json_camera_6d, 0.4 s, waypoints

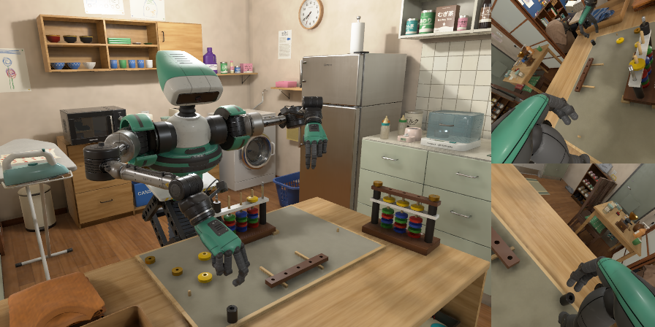R -39 252 790, 2 96 28, 79 15 -59, 39, tips 15 20 125, 24 74 125, 6 74 126, -10 40 66, -21 39 59. L 224 -4 1214, 2 96 27, 7 -27 96, 54, tips 15 -12 125, 23 -81 126, 6 -81 126, -10 -40 66, -21 -39 59. Base. Camera 557, -2 -96 -27
{"right": {"position": [-0.039, 0.252, 0.790], "rotation": [0.609, -0.233, 0.758, 0.793, 0.153, -0.590], "gripper": 0.039, "thumb": [0.015, 0.020, 0.125], "index": [0.024, 0.074, 0.125], "middle": [0.006, 0.074, 0.126], "ring": [-0.010, 0.040, 0.066], "little": [-0.021, 0.039, 0.059]}, "left": {"position": [0.224, -0.004, 1.214], "rotation": [-0.997, -0.003, 0.076, 0.074, -0.269, 0.960], "gripper": 0.054, "thumb": [0.015, -0.012, 0.125], "index": [0.023, -0.081, 0.126], "middle": [0.006, -0.081, 0.126], "ring": [-0.010, -0.040, 0.066], "little": [-0.021, -0.039, 0.059]}, "base": [0.000, 0.000, 0.000]}

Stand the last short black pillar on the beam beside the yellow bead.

{"right": {"position": [-0.031, 0.299, 0.762], "rotation": [0.627, -0.223, 0.747, 0.779, 0.159, -0.606], "gripper": 0.039, "thumb": [0.015, 0.020, 0.125], "index": [0.024, 0.073, 0.125], "middle": [0.006, 0.075, 0.126], "ring": [-0.010, 0.040, 0.066], "little": [-0.022, 0.039, 0.059]}, "left": {"position": [0.224, -0.004, 1.214], "rotation": [-0.997, -0.004, 0.076, 0.074, -0.269, 0.960], "gripper": 0.054, "thumb": [0.015, -0.012, 0.125], "index": [0.023, -0.081, 0.126], "middle": [0.006, -0.082, 0.126], "ring": [-0.010, -0.040, 0.066], "little": [-0.021, -0.039, 0.059]}, "base": [0.000, 0.000, 0.000]}
